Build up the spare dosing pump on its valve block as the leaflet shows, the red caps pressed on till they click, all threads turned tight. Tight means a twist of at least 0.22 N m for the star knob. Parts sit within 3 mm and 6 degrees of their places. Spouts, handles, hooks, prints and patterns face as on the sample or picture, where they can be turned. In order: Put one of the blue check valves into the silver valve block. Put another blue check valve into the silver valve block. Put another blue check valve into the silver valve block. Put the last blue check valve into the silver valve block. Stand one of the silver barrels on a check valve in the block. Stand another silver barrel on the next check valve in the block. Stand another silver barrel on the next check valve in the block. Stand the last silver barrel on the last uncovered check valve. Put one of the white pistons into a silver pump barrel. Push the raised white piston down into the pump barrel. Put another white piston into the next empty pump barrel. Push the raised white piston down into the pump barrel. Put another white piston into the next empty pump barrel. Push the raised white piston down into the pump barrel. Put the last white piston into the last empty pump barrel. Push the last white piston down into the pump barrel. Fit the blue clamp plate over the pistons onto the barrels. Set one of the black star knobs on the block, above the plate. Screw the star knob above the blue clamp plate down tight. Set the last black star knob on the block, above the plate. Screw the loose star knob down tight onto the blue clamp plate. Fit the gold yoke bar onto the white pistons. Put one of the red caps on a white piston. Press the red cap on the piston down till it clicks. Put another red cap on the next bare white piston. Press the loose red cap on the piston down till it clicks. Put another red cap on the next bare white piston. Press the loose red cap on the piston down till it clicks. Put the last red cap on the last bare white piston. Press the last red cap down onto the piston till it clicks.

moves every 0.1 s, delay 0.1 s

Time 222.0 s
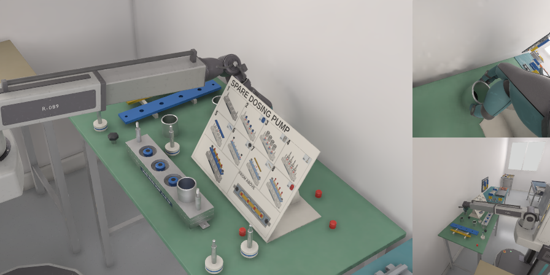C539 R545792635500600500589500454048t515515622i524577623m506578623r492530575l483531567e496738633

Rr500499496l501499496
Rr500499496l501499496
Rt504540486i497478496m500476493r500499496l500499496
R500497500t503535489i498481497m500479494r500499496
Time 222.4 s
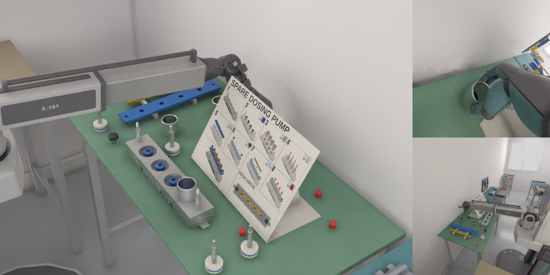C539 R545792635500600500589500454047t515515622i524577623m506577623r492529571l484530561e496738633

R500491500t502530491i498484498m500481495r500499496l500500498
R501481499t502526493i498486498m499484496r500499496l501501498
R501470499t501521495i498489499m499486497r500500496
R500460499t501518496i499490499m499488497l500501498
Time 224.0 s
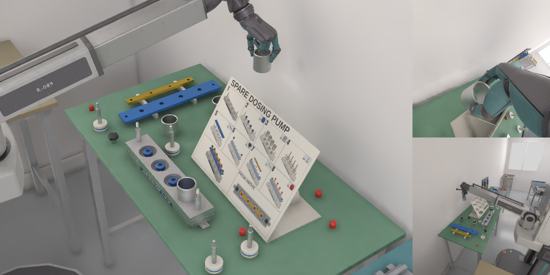C539 R545723635500600500589500454048t516514623i524577623m506577623r492529564l483531556e496677633

R501483500t500518496i499491499m500488497l500500501
R501490500t500519496i499490499m500487497
Rt501526493i498486498m500484495
Rt502534490i498482498m499480494
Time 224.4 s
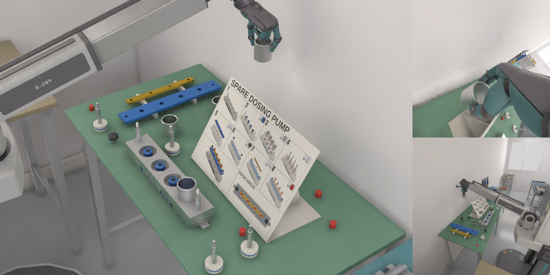C539 R545717635500600500589500454049t515513622i524577623m507577624r492529564l483531557e497673633

Rt503538488i498480497m499478493
R500499499t503540486i498480496m499477492
Rt503538488m500478493
Rt502534489i498483497m500481494
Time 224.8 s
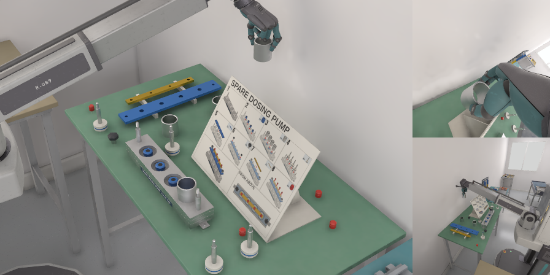C539 R545717635500600500589500454048t515514623i524576623m506577623r492529564l483531557e497673633

R500500499t502531491i498485498m499482495
Rt502528492i498487498m499484495
Rt501524494i498488499m499485496
Rt501522495i499489499m500486497
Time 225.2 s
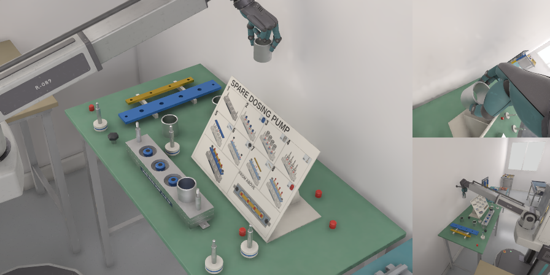C539 R545718635500600500589500454048t515514623i524576623m506577623r492529564l483531557e496673633

Rt501521496i499490499m500487497
Rt501518496i499491499m500488497 B499500500
Rt501517497m500489497 B491504500
R500498499t501522495i499490499m500487496 B477510500
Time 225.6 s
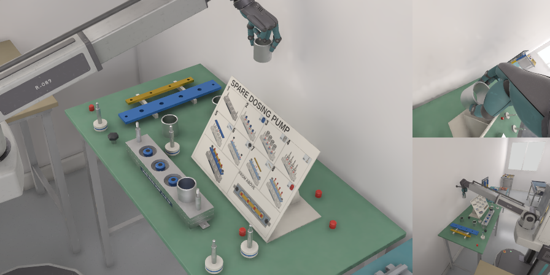C539 R545718635500600500589500454049t515513623i524577623m506577624r492529564l483531557e495673633

Rt502529492i498486498m500483495 B465516500
Rt502533490i498484497m499481494 B459518500
Rt502534490i498483497 B462517500
Rt503536488i498482497m499480493 B472512500
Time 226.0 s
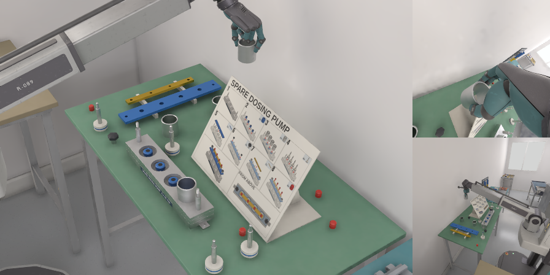C539 R527717633500600500589500454048t515514622i524576623m506577624r492529564l483531557e477673631

Rt503537488m500479493 B488506500
Rt502535489m500480493
Rt502533490i498483497m500481494
Rt502529492i498485498m500483495
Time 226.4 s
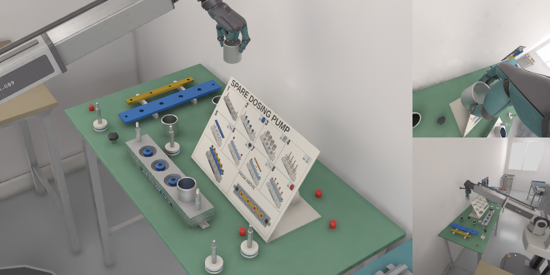C539 R523718633500600500589500454048t515514623i524576623m506577623r492529564l483531557e475673630

Rt501526493i499487498m500484495
Rt501524494i499488499m500485496
Rt501523494i499489498m500486496
Rt501522495i499489499
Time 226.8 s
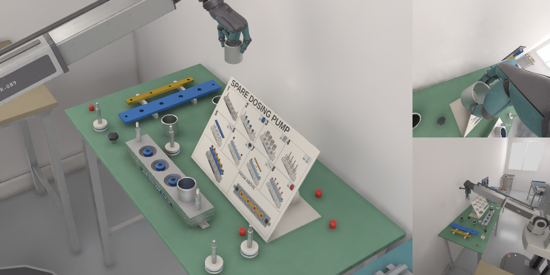C539 R522717632500600500589500454048t515514623i524577623m506577623r492529564l483531557e474673630

Rt501521495m500486496
Rt501526493i498487498m499484495
R499499499t502530492i498485498m499482495
R495502499500499500500t502532491i498484497m499481494
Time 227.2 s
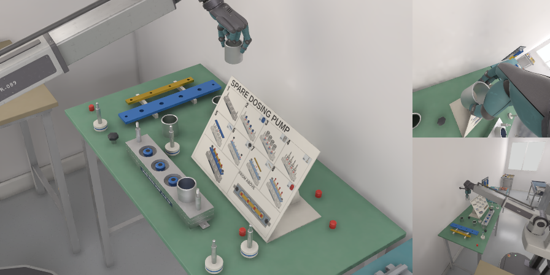C539 R522717632500600500589500454048t515514622i524577623m506577623r492529564l483531557e474673630

R489505498500497500500t502535489i498482497m500480493
R480509496500495500500
R472512495500493500500
R465517493500492500500m499480494
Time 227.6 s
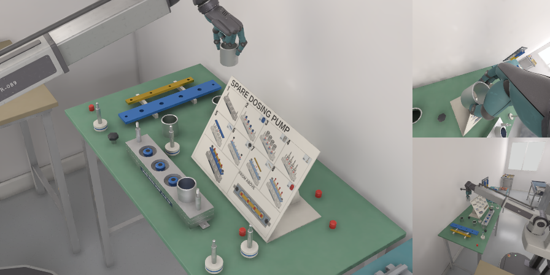C539 R516721631500600500591499459048t515514623i524576623m507577623r492529564l483531557e465677627

R459521491500490500500t502533490i498483497m499481494
R456523489500489500500t502531491i498485498m499482495
R457523487500488501500t502529492i498486498m500483495
R458525485501487501500t502528492
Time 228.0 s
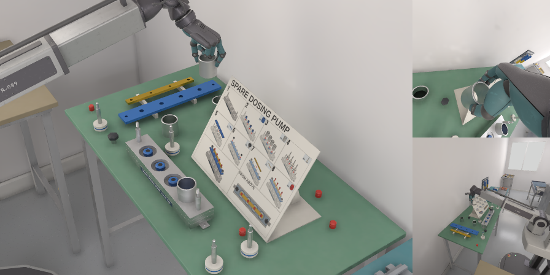C539 R498730628501600500597499474048t515514623i524576623m506577623r492529564l483531557e446686618

R460527481500487501500t501526493i499487498m500484495
R464528476500487501500
R468528473500487501500m500484496
R474529468500486500500
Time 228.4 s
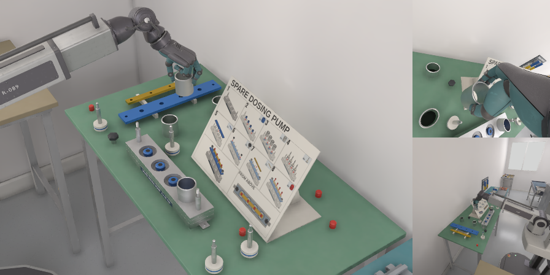C539 R481743619500600500600500494048t515514623i524576623m506577623r492529564l483531557e429698603

R479529463500486500500
R486529460500486501500
R492528458500487501500t502528492i498486498m499483495
R498526456500487500500
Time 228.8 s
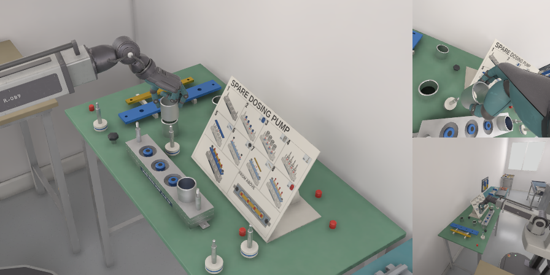C539 R473754605500600500599500513048t515514622i524577623m507577624r492529564l483531557e423706588

R502525454500487500500
R505525454500488501500
R507524455500489501500
R508521459500490500500
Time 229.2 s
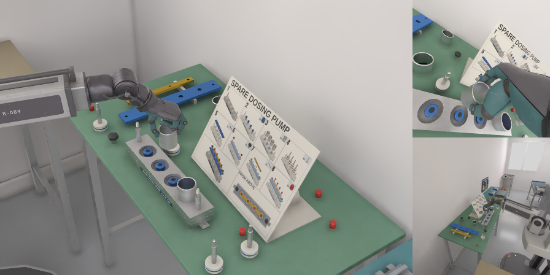C539 R473767583499600501594500533048t515514622i524577623m506577623r492529564l483531557e425718563

R507519465499491500500
R506516472499493500500
R505514478499495500500
R504510486500497500500
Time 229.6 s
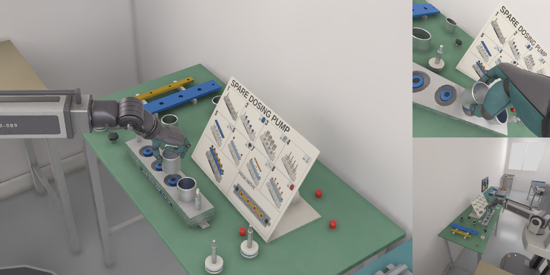C539 R476775569499600501589500545048t515514622i524577623m506577623r492529564l483531557e429724551

R502508493
R501504497
R501500500499500500500
hold
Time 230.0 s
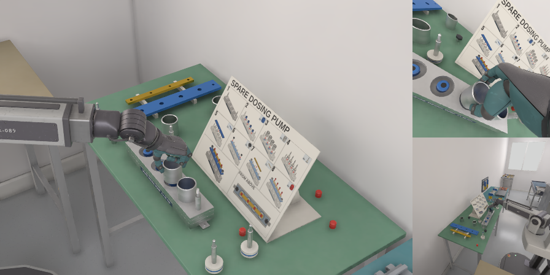C539 R477778566499600502589500546048t515514622i524577623m506577623r492529564l483531557e429726549

hold
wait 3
R501499501
hold
hold
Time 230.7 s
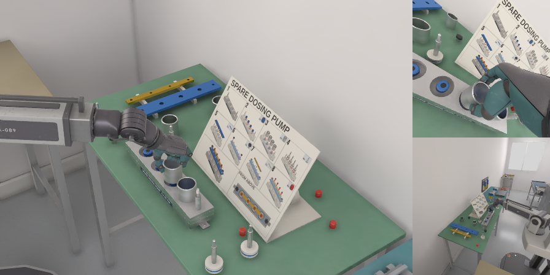C539 R477778566499600501589500546048t515514622i524577623m506577623r492529564l483531557e429726549

hold
R500500501499500500500
R500501501498500499500
R500502501497500499500
R500501501497500499500
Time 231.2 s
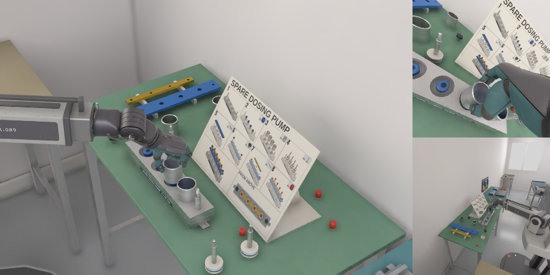C539 R477779566500600498589501546048t515514622i524577623m506577623r492529564l483531557e429726551

R500501501
R500502500
R501504500
R501506500
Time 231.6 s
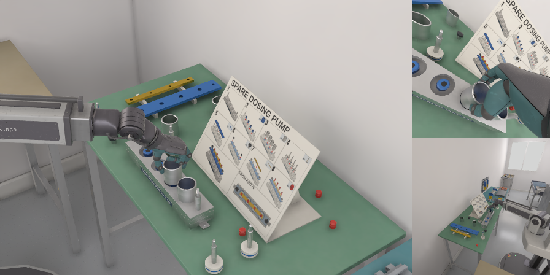C539 R477780566501600497589501546048t515514622i524577623m506577623r492529564l483531557e429727551

R501506501
R501505501
R500504500
R500504500i498485498m500482494
